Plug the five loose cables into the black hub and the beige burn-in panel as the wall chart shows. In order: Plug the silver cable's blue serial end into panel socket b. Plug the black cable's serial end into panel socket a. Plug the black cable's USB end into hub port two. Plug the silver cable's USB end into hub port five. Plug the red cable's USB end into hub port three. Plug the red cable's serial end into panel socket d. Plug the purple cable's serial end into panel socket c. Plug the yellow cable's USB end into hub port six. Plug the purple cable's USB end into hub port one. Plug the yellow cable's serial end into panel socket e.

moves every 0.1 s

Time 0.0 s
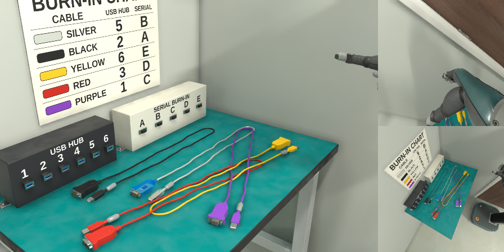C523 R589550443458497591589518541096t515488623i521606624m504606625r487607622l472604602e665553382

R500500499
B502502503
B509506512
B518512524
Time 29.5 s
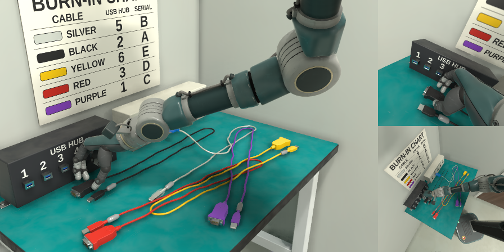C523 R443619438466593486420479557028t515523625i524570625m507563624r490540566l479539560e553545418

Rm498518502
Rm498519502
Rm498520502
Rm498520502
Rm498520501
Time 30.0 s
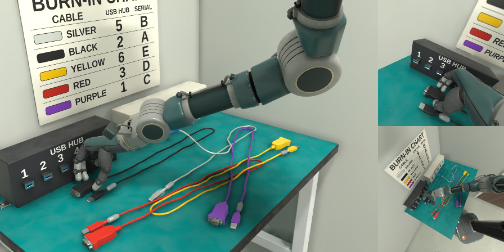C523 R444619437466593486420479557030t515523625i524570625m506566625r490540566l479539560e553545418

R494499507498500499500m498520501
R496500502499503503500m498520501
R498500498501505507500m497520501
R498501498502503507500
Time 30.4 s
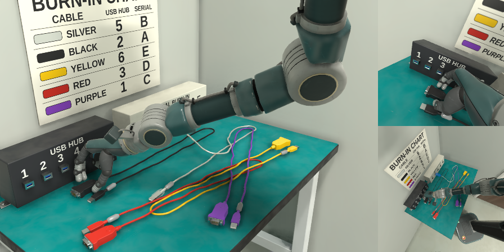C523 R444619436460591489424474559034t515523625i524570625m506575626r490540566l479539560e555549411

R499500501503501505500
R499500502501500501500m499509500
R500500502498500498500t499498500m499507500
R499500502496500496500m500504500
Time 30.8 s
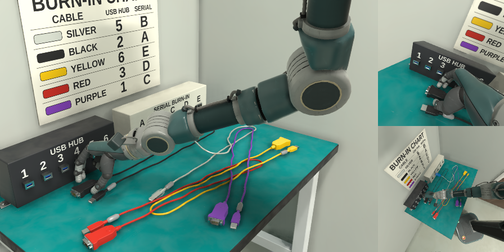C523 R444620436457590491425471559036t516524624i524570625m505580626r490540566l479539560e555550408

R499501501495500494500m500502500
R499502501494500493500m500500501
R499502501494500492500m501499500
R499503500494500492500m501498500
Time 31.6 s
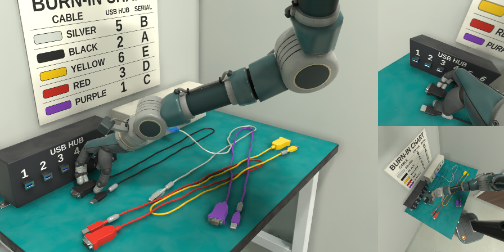C523 R445620436471593479422491562035t515523624i524571625m506574627r490540566l479539560e553544421

Rm500497499
Rm500497499
Rm500497498
R500504498498499498500i500500501
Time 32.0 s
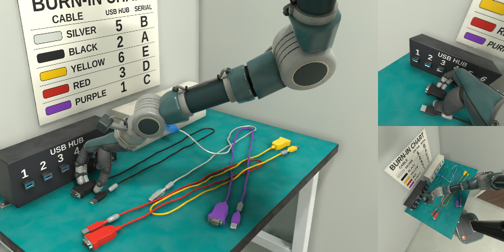C523 R445620436472593478422492562033t515523624i524570625m506572626r490540566l479539560e552544422

R502502499495499502500m500497498
R503500500492499507500
R504500501491499508500
R505500500491499507500
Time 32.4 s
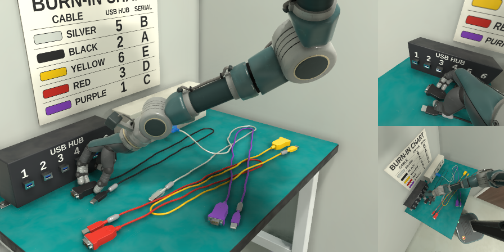C523 R445620436466589471422491562032t515523624i524570626m506571625r490540566l479539560e554541426

R506500498494500504500i500501500
R506500496m500500501
R506499494m500501501
R505499495
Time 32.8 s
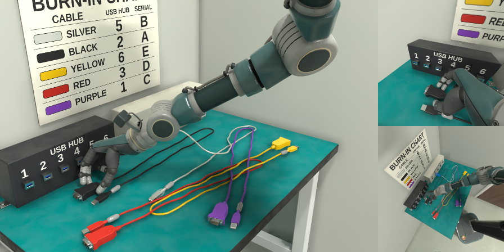C523 R447620435462585465423491563032t515523624i524571626m506570625r490540566l479539560e555539428

hold
R502500498
hold
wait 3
R501500498
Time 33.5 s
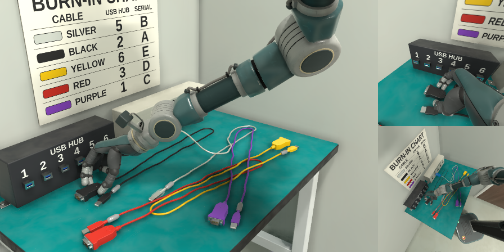C523 R448620434462585465423492563032t515523624i524571626m506571625r490540566l479539560e556539428

hold
hold
R497500497503500495500
R493501496506500489500
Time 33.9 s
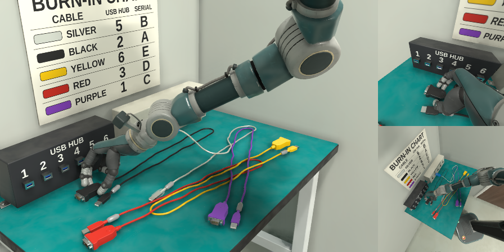C523 R447620434466588467422494563032t515523624i524571626m506571625r490540566l479539560e556540427

R492502496507501487500
R495502496506501488500
R498502498504501493500
hold
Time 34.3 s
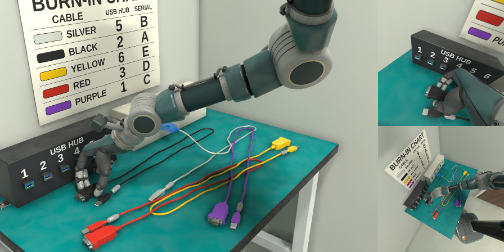C523 R445621433478594474423500564032t515523624i524571626m506569624r490540566l479539560e551543422

hold
Rm500502501
Rt500503500i500496500m500499501
Rt500505500i500493500m500497501
Rt500505500i500493500m500496501
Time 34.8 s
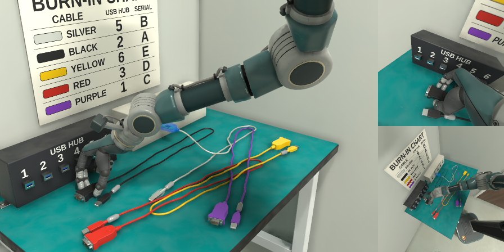C523 R445621434478594474423499564029t515524625i524568626m507569625r490540566l479539560e551543422

R502502498t500500499i500498500m500496501
Rm500495500
Ri499499499m500494500
Ri499496499m499499500
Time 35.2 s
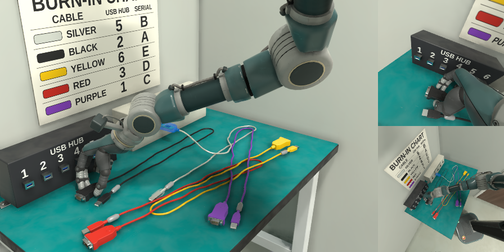C523 R445621434478594474423499564028t515523624i524566626m507565626r490540566l479539560e551543422

Rt501509499i499493499m499497499r500500499l500500499
Rt502518496i499490497m499494497r500500497l501500497
Rt502522494i499488496m499491496
Rr500500497l501501497
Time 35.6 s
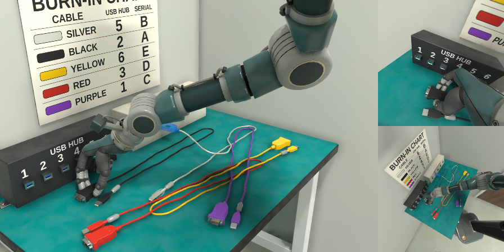C523 R445621433478594474423499564025t514525624i524564626m506565624r490540564l479539557e551544422

Rr500500497l501500497
Rr500500497l500500498
R502500499r500500497l500500498
R502496499
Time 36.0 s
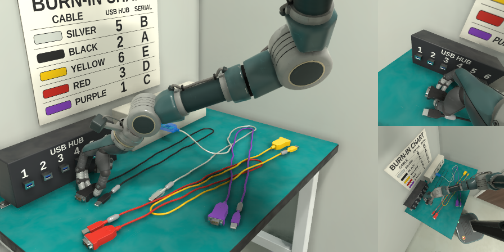C523 R445621433478594474423499564025t514525624i524564626m506565624r490540560l479539554e551543422

R503490499r500501497l500501498
R505481503500504500500t502514497i499491498m500495499l500501498
R510476507500510500500
R517475512500517500500r499501498l500501499
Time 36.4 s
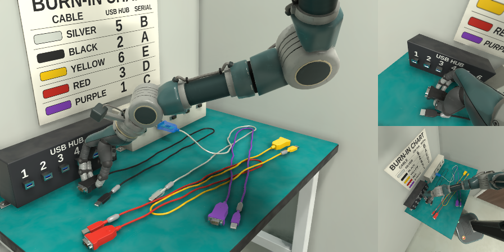C523 R448615435477594475427500569025t514525624i525565626m506565625r490541557l479540552e556544421

R523476518501523500500t502516496m500493497l500501499
R526477522501526500500t502518495i498490497r500501499
R526480523500527500500t503520495i498489497m500492497r500502499e512509473
R526488525500527499500t503521494i498488496e505509474
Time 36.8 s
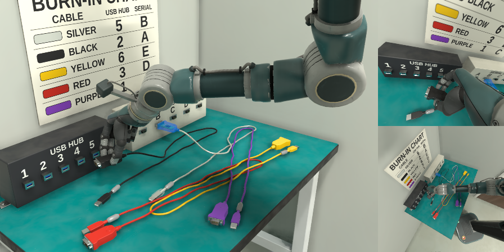C523 R457605444470594485456500590025t514525624i524564626m507564625r490542556l478541551e564548409

R526495527501527499500m499492497e499509474
R526499528501528500500e495509476
R526500528501528500500e492508481
R525502528501527499500e492504494
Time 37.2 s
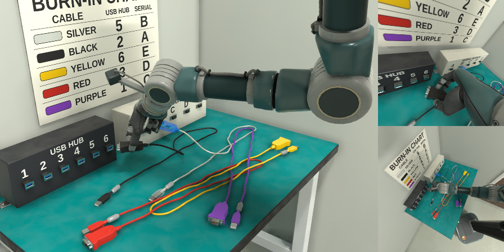C523 R468604457467594499495500600025t514525624i524564626m506564625r490543556l478542551e563551399

R524501528501527499500e490502500
R525501529501527500500e486503498
R524501528500527500500t502519495i498489497m500493498e481505495
R521503528500527499500t503521494i498488496m500492497e475504498
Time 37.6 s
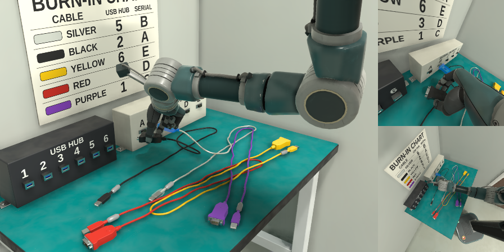C523 R479604470469594512533499594025t514525624i524564626m506565625r490543556l478542551e558553398

R515506527501525499500e470502503
R504512525501521499500e465500508
R495516522501517500500e463499511
R491511515500510500500
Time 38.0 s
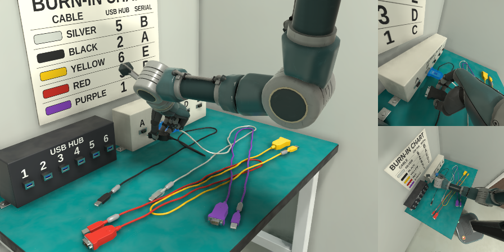C523 R482609481475595521561498579024t514525624i524564626m507564625r490543556l478542551e544553400

R493504508500504500500
Rt502518496i498490497m499493498
Rt502515496i498492497m499495498
hold
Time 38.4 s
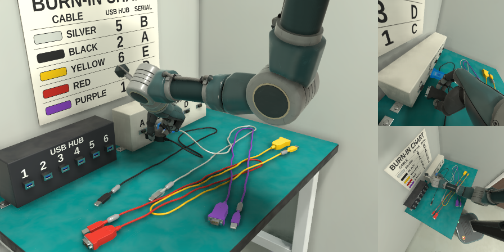C523 R480610484476595522564498577025t514524624i524564626m506564625r490543556l478542551e540553402

Rm500495498
Ri499491498
hold
hold
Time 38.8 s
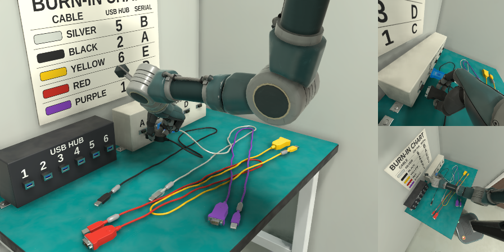C523 R480611483476595522564498577025t515525624i524565626m506565625r490543556l478542551e540553402

hold
hold
R500499500
hold
hold
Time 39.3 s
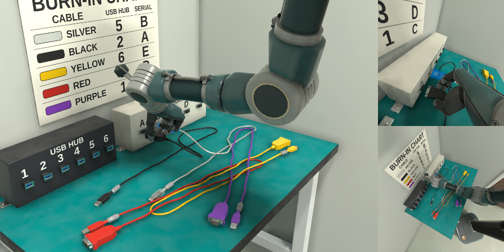C523 R479611484476595522564498577025t515525624i524565626m506565625r490543556l478542551e540553402

hold
R499499502501503500500
R496499504502504501500
R496499504501503501500
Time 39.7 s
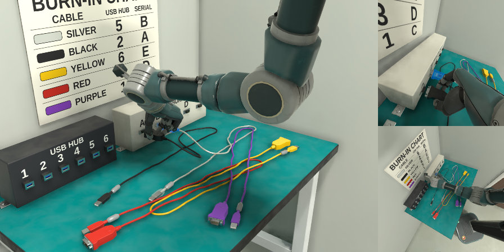C523 R478611485476594524567498575025t515525624i524565626m506565625r490543556l478542551e538552402

R498499502
R498498502
R498499502
R496499502
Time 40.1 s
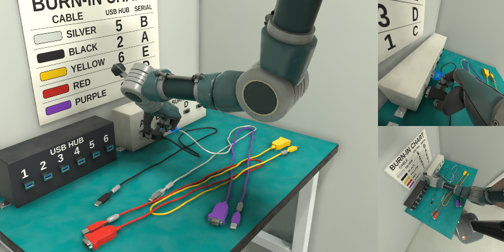C523 R477611486477594524567498574025t513525624i524565626m506565625r490543556l478542551e536552403

R495499503501501500500t503517496i499490497m500493498
R493499504501502500500t504519495i499489496m500492497
R490499504500503501500t505521495i498488497m500491497
R489498505500503501500i498489497
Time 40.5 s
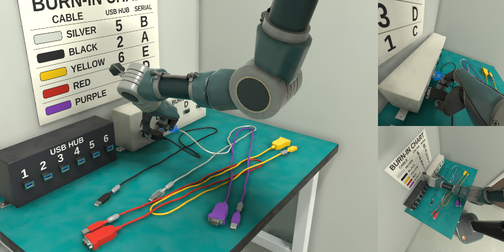C523 R477611487478594525569498572024t510525624i524564625m507566625r490543556l478542551e533551404

R488498505501502501500t508520495
R489498504501501501500t510520495m499489496
Rt507519495i499488496
R492499504
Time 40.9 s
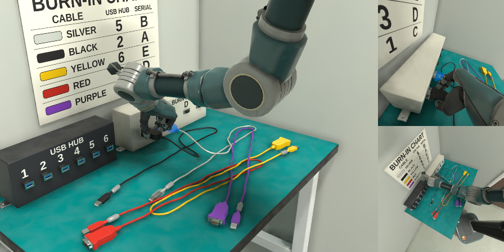C523 R475610487479594525571497570024t509526623i523564626m506566625r490543556l478542551e530550405

hold
R492499502t506515496i500491497m500492497
R495499500t502505499i500497499m500497499
R498499498t501500500i500501500m500501500
R499499497t501499500i499501500m500501500
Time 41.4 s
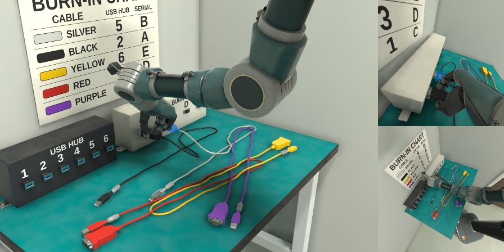C523 R475610488478594525571498570026t508525623i523566626m506567625r490543556l478542551e531551405

R500499496t501498500i499501500m500501500
R501499496t501497500i500501500m500501500
R502498497t501494501i500506500m500505500r500499501l500499501
R502496497t503496501i501508499m500507499r500499502l501498503
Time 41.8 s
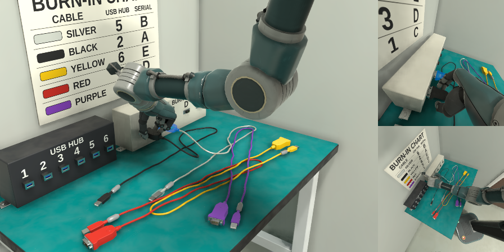C523 R475610487478594526571498571032t509523623i523569626m506570626r490543556l478541551e532551404

R503493497t505498500m500505499r500498506l501498505
R506486494t504500500i501502500m500501500r500499504
R508481491500498500500t503500500r500499506
R506483486500490501500i500499500r500499505l500500502
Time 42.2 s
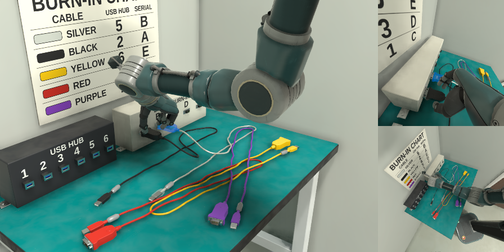C523 R477605485477594525570498571040t514519624i524575625m506575625r490541562l479539556e535552402

R502489482500482501500i500499500r500499503
R498495479500477501500r500500502l500500502e537501497
R496498478500474502500
R495500477500472503500l500500502
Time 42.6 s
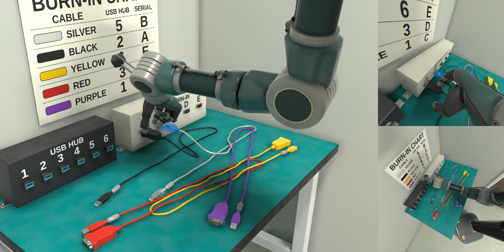C523 R476602476469594517545499589040t515519624i524574625m506574625r490540566l478539558e550553400

R495500476500471503500
R494500476500471503500
R494499477500472502500l501500500e534487517
R494499477500472502500e532484523
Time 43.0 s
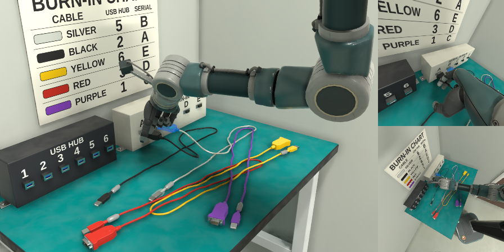C523 R474602467462593504510500599040t515519624i524574625m506574625r490540566l478539560e565550403

R493500478500472501500e527482527
R493503478502473498500e519482528
R492505477504473495500
R492507477506474492500
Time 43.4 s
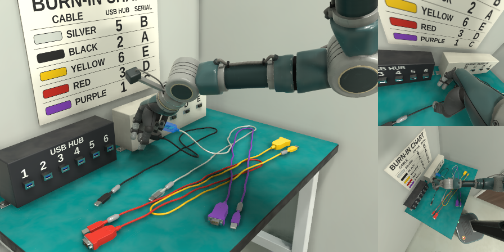C523 R471603458465593491471498596040t515519624i524574625m506574625r490540566l479539559e574543413

R491508477507475491500
R491508477507475490500
R492508476507475490500
R492508476508475490500
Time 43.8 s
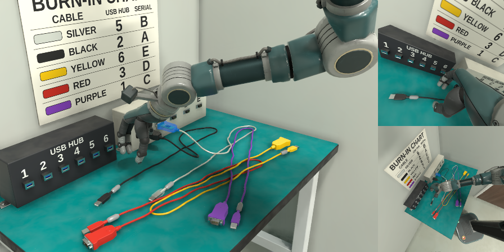C523 R468608447484598491434496575040t515519624i524574625m506574625r490540566l479539559e571537424

R492508477508476490500
R494507481506480492500e483487523
R496505486504486494500
R498502493502492497500
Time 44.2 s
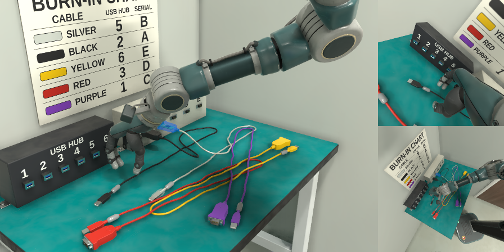C523 R466611440497600498416499554040t515519624i524574625m506574625r490540566l479539559e566533432

R500500497
hold
hold
hold
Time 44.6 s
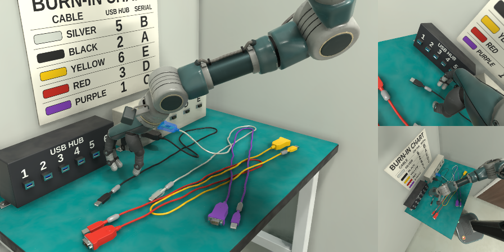C523 R465611439498600499413499550040t515519624i524574625m506574625r490540566l479539559e565532433

hold
hold
R500500499
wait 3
R498501498t500505500i500495500m500495500
R496503497t500509500
R494506496500499500500t500504500i500495500m500495500
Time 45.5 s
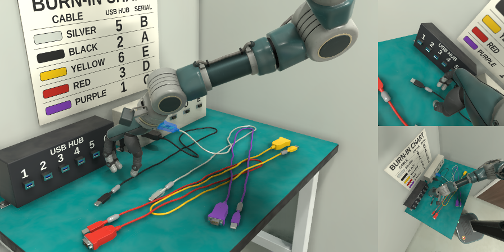C523 R464612438499600498413499550031t515524624i524570625m506570625r490540566l479539559e564533432

R492507496t500503500i500495500m500495500
R491508496500499500500t501500500i500498500m500498500
R491509495500499500500t501505499i500498499m500498499r500500499
R493509496t500501500i500498500m500498500r500499500
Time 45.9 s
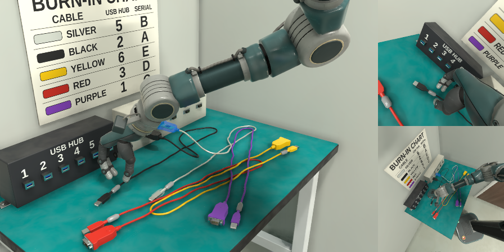C523 R461615437499600498413500549024t515527624i524566625m506566625r490540566l479539559e560536431

R494510496500499500500t500501500i500498500m500498500r499500500
R497511498t500508498i499495499m500495498r500500498l500500498
R500512499t500499500i500499500m500499500r500501500l500500501
R501510499t500505499i500497499m500497499r500500499l500500499
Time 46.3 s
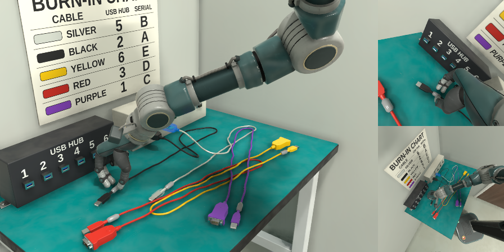C523 R459620436499600498412500548016t515532623i523563625m506563624r490540565l479539559e557538429

R501507499t500497501i500502500m500502501r500500501l500500501
Ri500502501
Rt500497501m500503501
Rt500497502m501503502
